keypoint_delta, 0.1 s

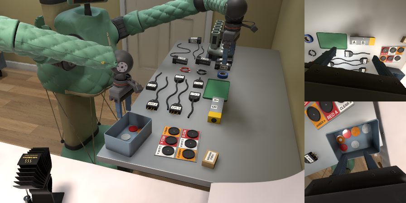R -110 608 913, 0 100 0, -49 0 -87, 50. L 334 475 1147, 0 100 0, -47 0 -88, 110. Camera 744, 0 52 85, 100 0 0

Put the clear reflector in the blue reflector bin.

R500479500499500499499499500 L500500499
